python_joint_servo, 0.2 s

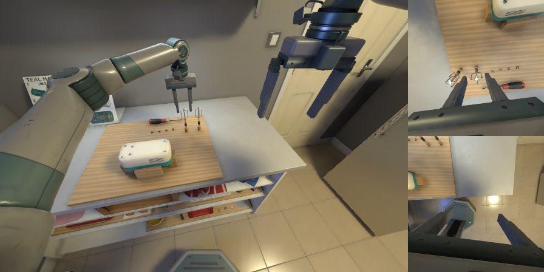R joints 127 47 -92 117 -56 101 -107, 452 -226 1193, 0 0 -100, 0 -100 0, 128. L joints 97 17 -86 66 93 -98 -119, 732 100 1026, 0 0 -100, -20 98 0, 52. Torso joints 671. Base. Camera 139 -1 1401, 73 0 -69, 0 -100 0
right.servo_j([2.211, 0.819, -1.598, 2.043, -0.977, 1.754, -1.866])
right.gripper.move(0.128)
left.servo_j([1.690, 0.297, -1.501, 1.154, 1.631, -1.710, -2.077])
left.gripper.move(0.052)
torso.move(0.671)
base.move(0.000, 0.000, 0.000)

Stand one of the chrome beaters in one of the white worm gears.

left.servo_j([1.656, 0.304, -1.507, 1.171, 1.610, -1.682, -2.070])
